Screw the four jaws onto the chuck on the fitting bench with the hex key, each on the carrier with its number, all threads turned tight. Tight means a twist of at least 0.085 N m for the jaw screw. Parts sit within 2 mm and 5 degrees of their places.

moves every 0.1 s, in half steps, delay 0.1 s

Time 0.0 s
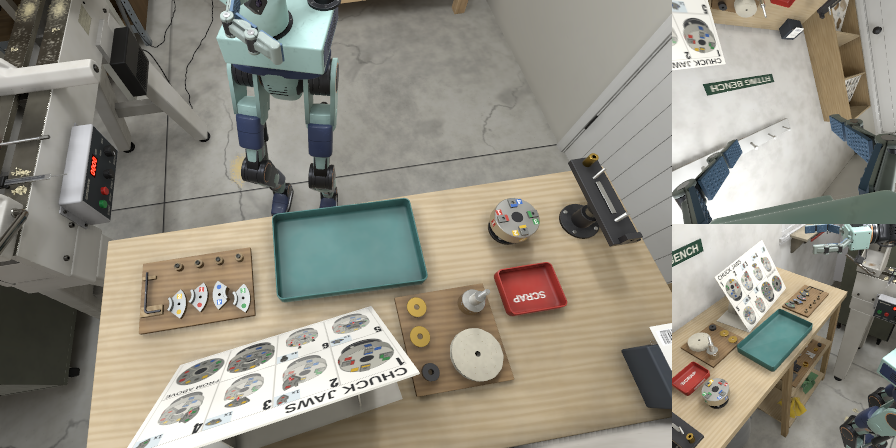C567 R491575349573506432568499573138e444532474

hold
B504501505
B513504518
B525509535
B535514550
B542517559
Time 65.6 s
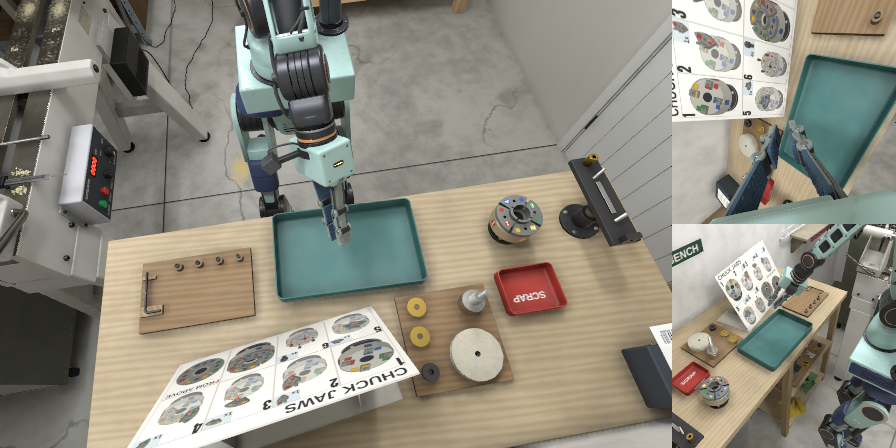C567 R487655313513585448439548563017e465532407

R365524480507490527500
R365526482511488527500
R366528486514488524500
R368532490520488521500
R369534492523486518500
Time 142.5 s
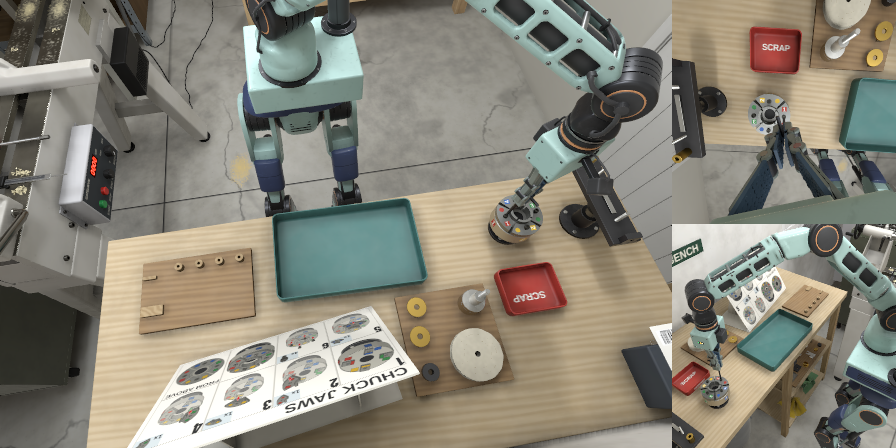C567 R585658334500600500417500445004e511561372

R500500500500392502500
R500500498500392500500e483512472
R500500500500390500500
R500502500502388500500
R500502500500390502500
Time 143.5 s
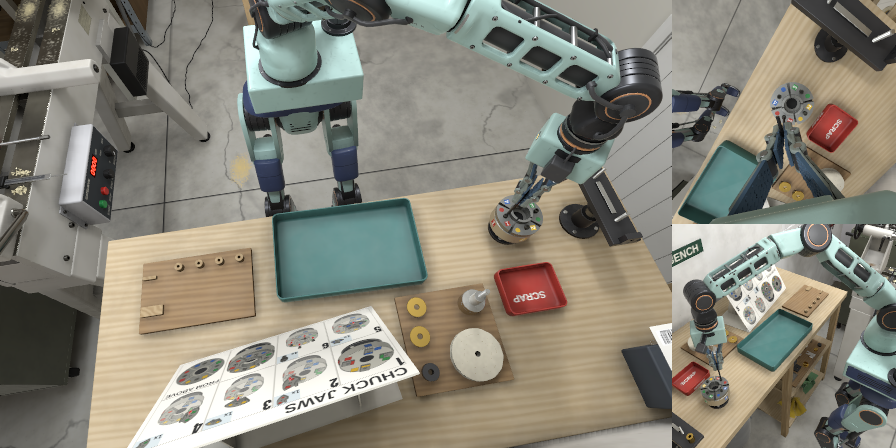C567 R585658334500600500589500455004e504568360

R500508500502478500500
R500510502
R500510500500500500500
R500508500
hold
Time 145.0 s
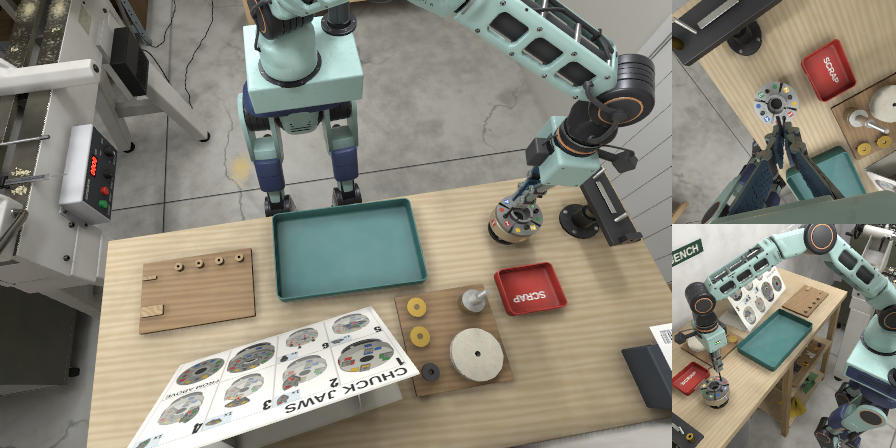C567 R585660334501600500479500402004e508564366

R500502500500610500500
R500502502500610500500
R500502502500610500500
R500500502500610500500
R500500500500610500500
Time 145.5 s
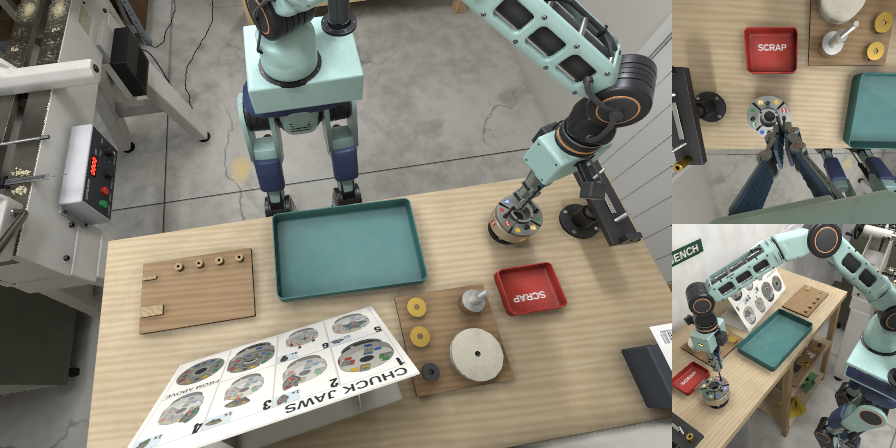C567 R585660334501600500402501479004e512561373

R500500502500610500500
R500500502500610500500
R500500502500608500500e513496516
R500500502500610500500
R498500502500610500500
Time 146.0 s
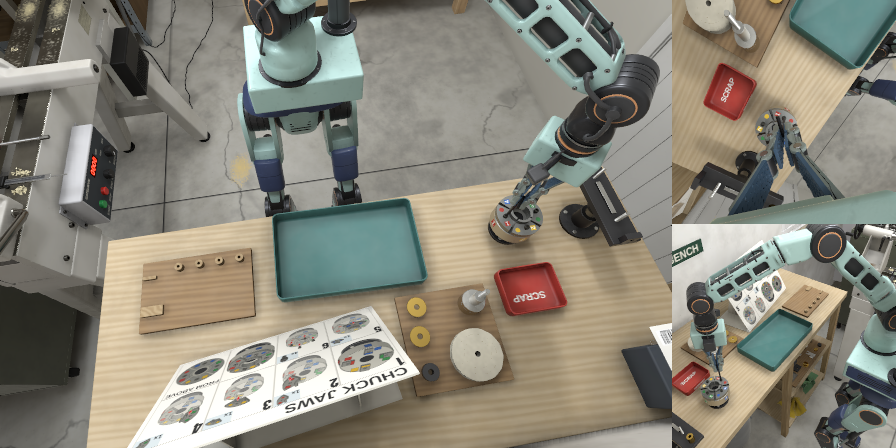C567 R585660334501600500425500567004e515560378

R498500502500610500500
R500500502500610500500
R500498502500602502500
R500490502500554502500
R498484502500500500500
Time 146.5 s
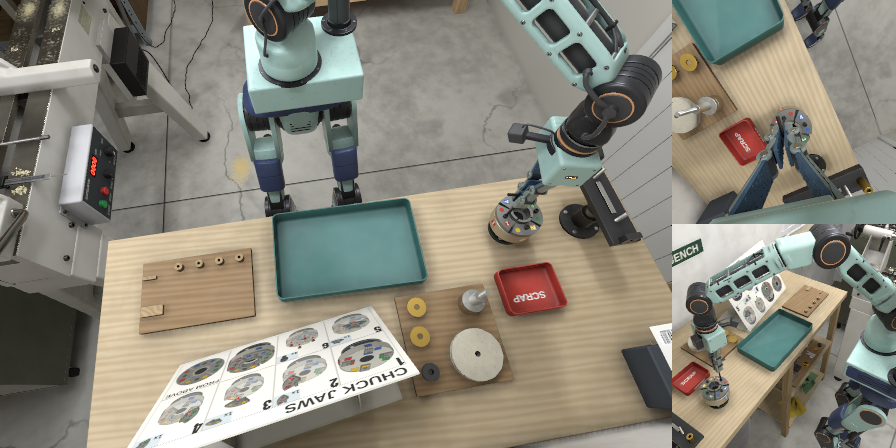C567 R585660334500600500514500599004e520559384

R498486500500444500500
R497496496500408502500
R502500498502392502500
R502500500502390500500e481504473
R500500500502390500500
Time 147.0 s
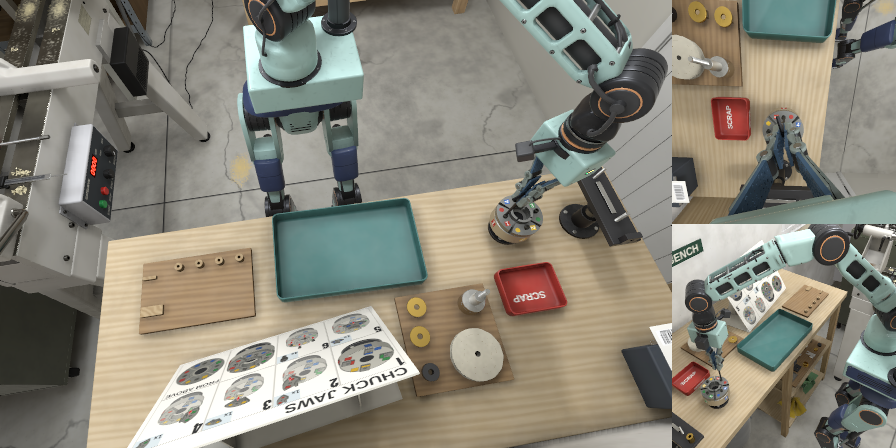C567 R585658334500600500447500585004e518559381

R500500500500390500500
R500500500500390500500
R500500500500390502500
R500502498502390502500
R500502498502390500500
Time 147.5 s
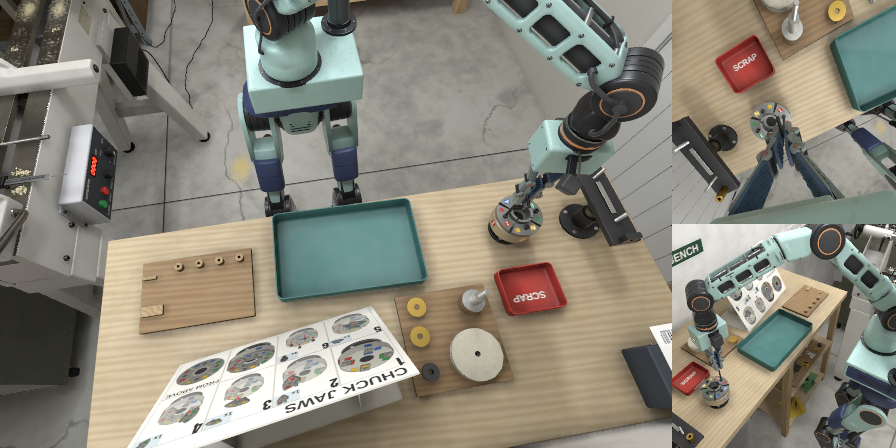C567 R585658334500600500401500486004e513561374

R500500500502390500500e481508473
R500498500500390500500
R500500498500390500500
R500502500500390502500
R500500500500390502500
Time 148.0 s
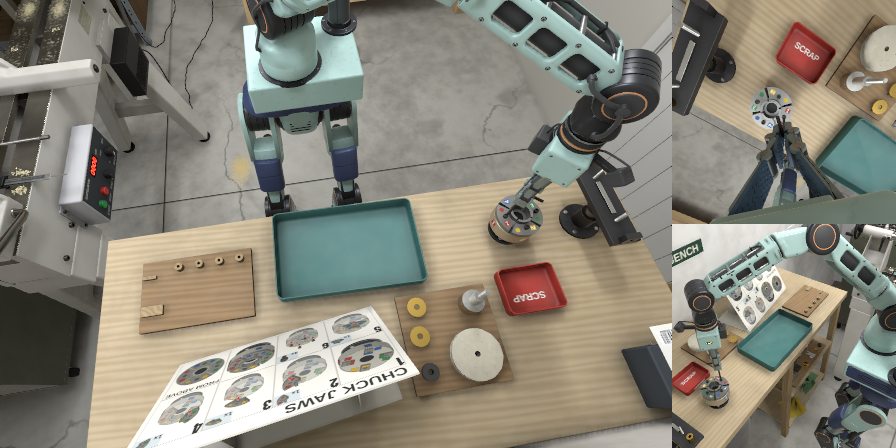C567 R585658334500600500462500407004e508563368

R500500502500390500500
R500500500502390500500e483516474
R500500500502390500500
R500502500500390500500
R500502500500398500500
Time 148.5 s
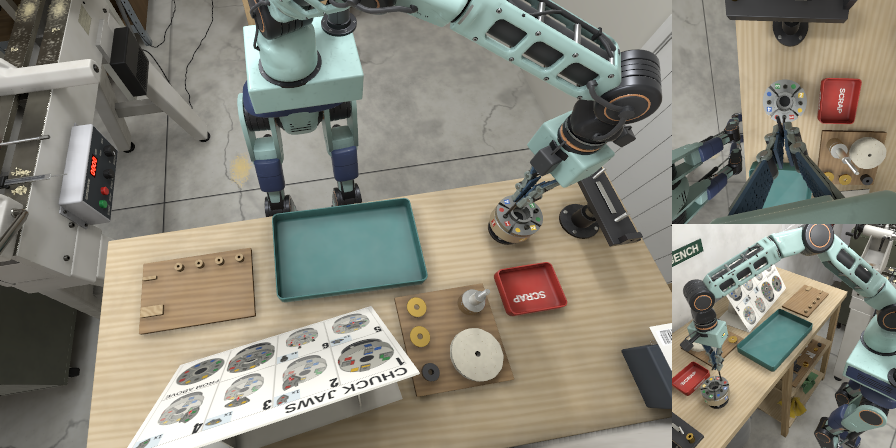C567 R585658334500600500553500415004e505566363

R500504500500436500500
R500508500
R500510500
R500510500
R500508502500500500500
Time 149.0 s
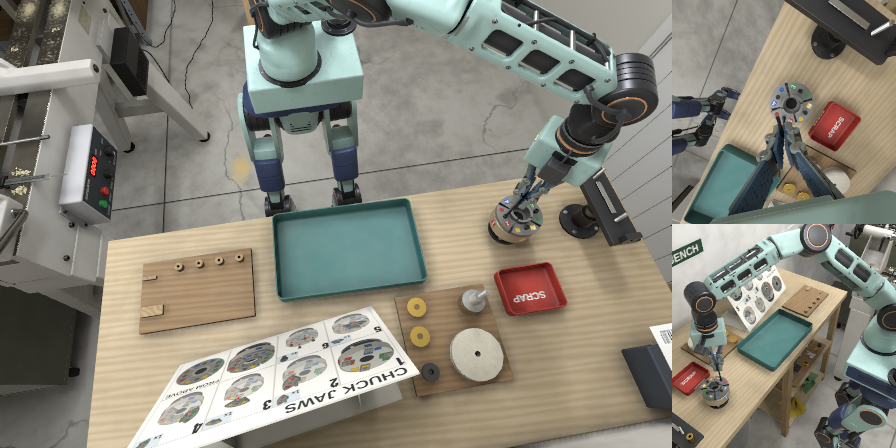C567 R585660334500600500581500442004e504568360

hold
hold
hold
R500502500502542500500
R500502500502586500500e508494511
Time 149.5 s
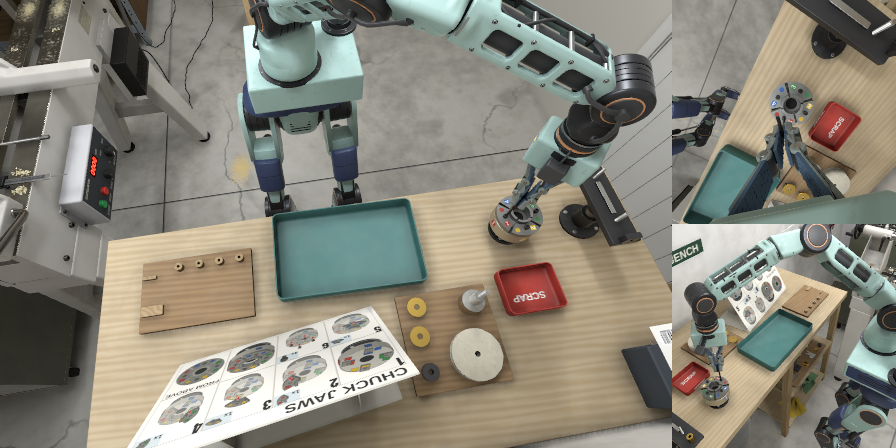C567 R585660334501600500574500432004e504568361

R500502502500602500500
R500502502498602500500
R500502502500602500500
R500502500500602500500
R500502500500602500500
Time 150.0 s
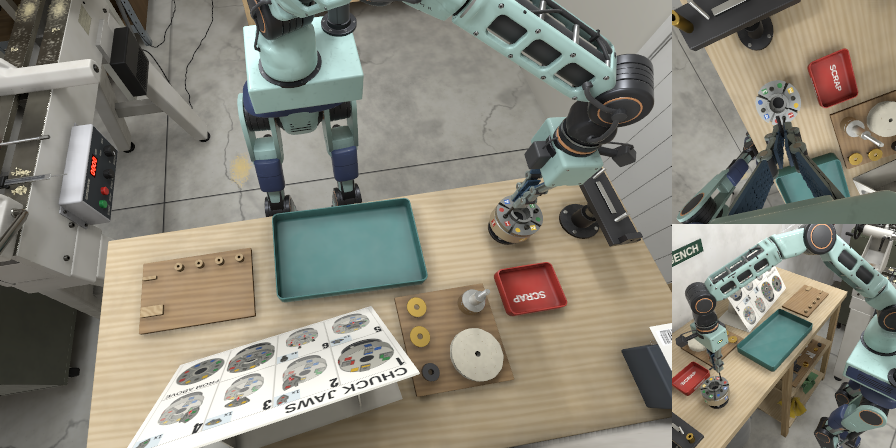C567 R585660334501600500495500400004e507565365

R500502500500602500500
R500502500500602500500
R500502500500604500500e513494516
R500502502500604500500
R500502500500602500500
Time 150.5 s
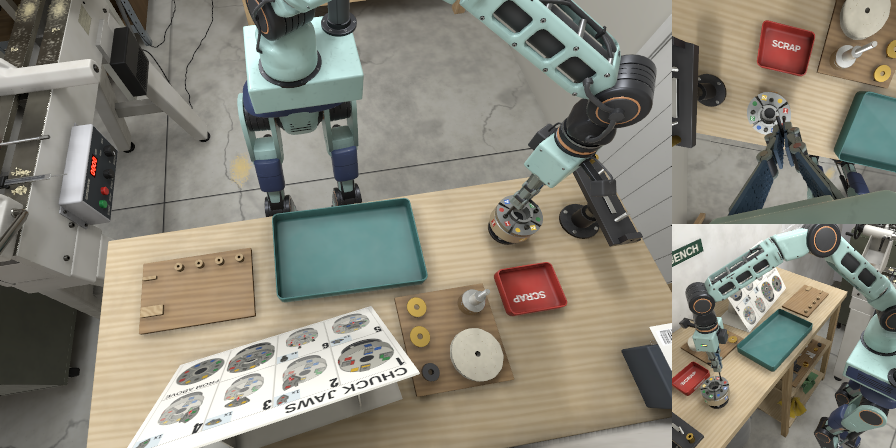C567 R585660334501600500415501448004e510562371

R500500502500602500500
R500500502500602500500
R500500502500602500500
R500500502500602500500
R500500502500602500500
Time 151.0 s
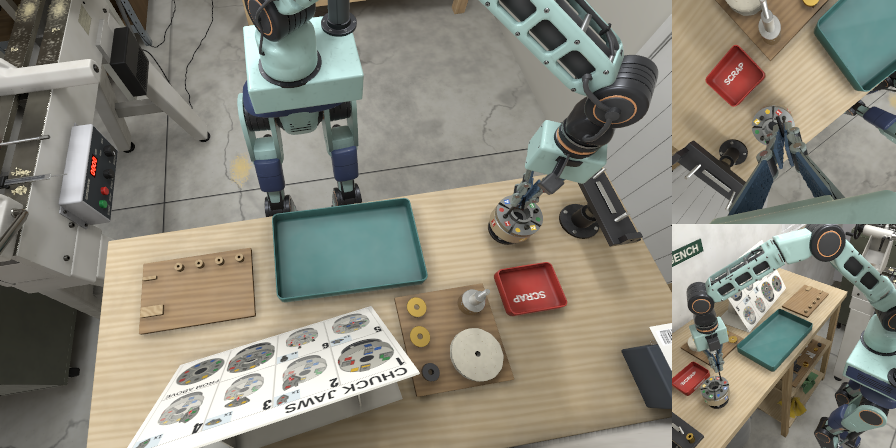C567 R585660334501600500414501551004e515560378

R500500502500602500500
R500500502500602500500
R500500502500602500500e513500514
R500500502500602500500
R498498502500594500500
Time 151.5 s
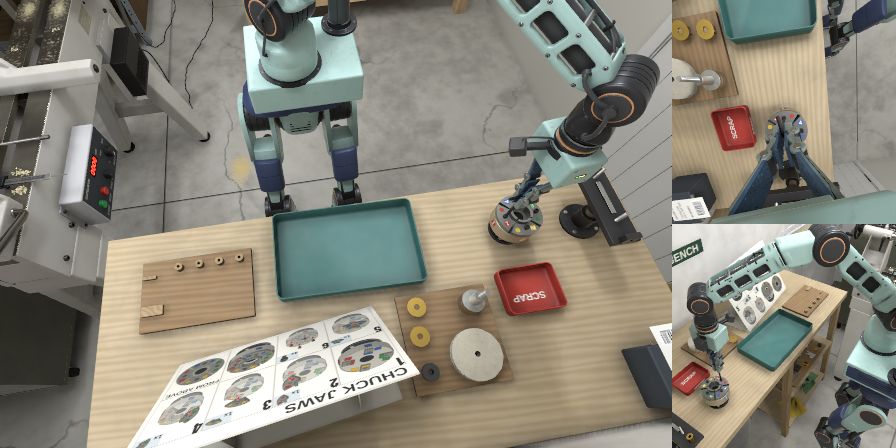C567 R585660334501600500484500599004e518559382

R498492502
R500484502500496502500
R500486500502444502500
R499494496502408502500
R500500498502392502500
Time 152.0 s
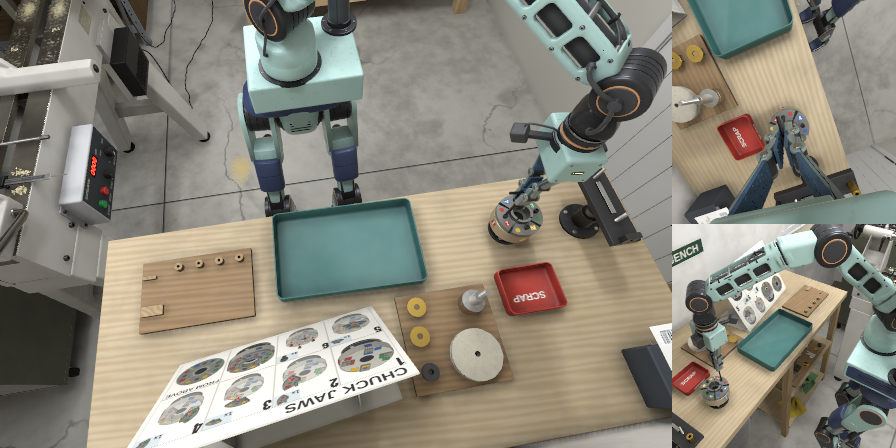C567 R585658335500600500488500599004e519559384

R500500500500390500500
R500500500500390500500
R500500500502390500500
R500500500502390500500
R500500498502392500500e481506473
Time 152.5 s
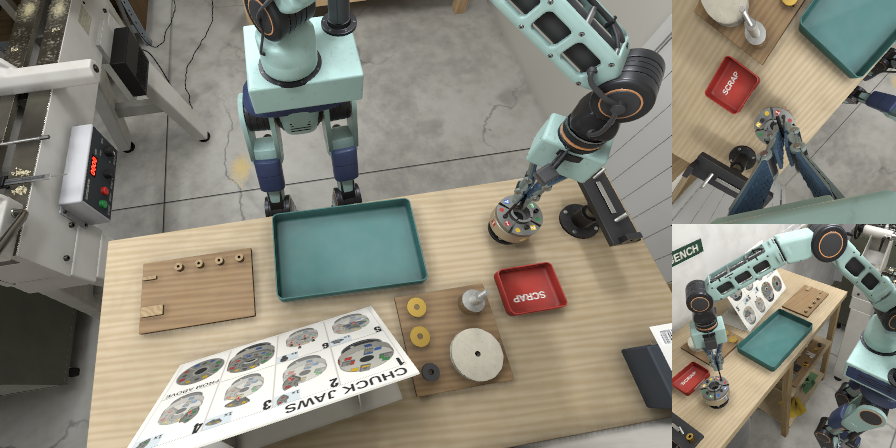C567 R585658334500600500404500529004e514560377

R500500500500392500500
R500502500500390500500
R500500500500388502500
R500500500500390502500
R500500500502390502500
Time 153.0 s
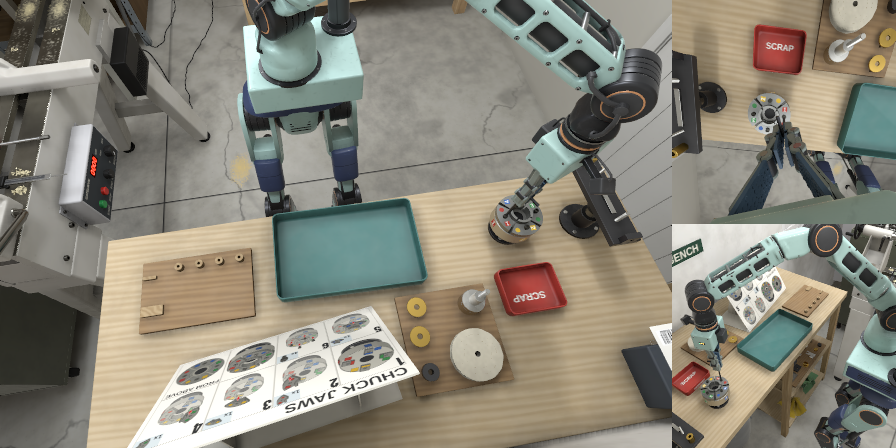C567 R585658334500600500427500432004e510562371

R500500500502390500500
R500500498500390500500e483512472
R500500500500390500500
R500502500500390500500
R500500500500390500500
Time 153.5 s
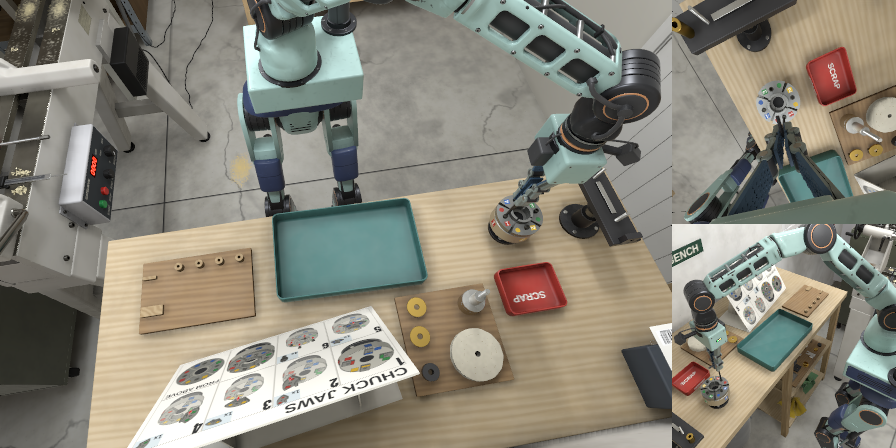C567 R585658334500600500522500403004e506565364

R500500500500390502500
R500502500500398502500
R500506500500436500500
R500508500500478500500
R500508502
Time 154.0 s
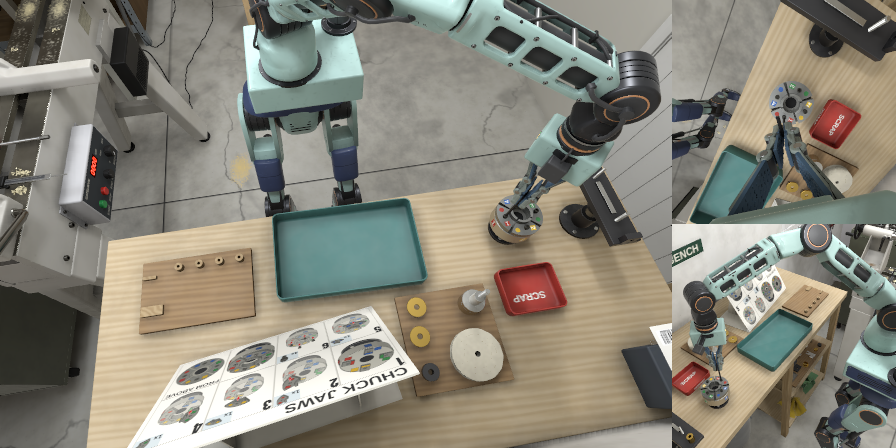C567 R585659334500600500580500440004e504568360

R500510502
hold
hold
R500502500502542500500
R500502500502584500500e508494511
